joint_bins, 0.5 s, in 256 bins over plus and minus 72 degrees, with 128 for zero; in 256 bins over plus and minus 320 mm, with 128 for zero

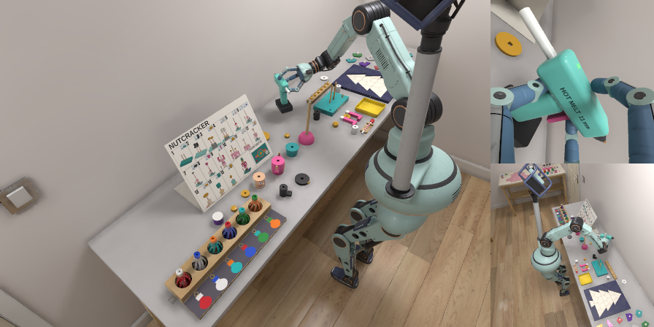R joints 29 42 96 85 75 -82, 576 -61 190, 52 79 -32, 81 -35 46, 60, tips 0 -38 147, 30 17 146, -36 19 146. Torso joints 282. Base. Camera -180 1039 970, 49 -52 -70, -76 -64 -6

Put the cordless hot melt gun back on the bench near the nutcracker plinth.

129 139 123 134 125 122 80 128 128 128 128 128 128 128 128 128 128 128 128 128
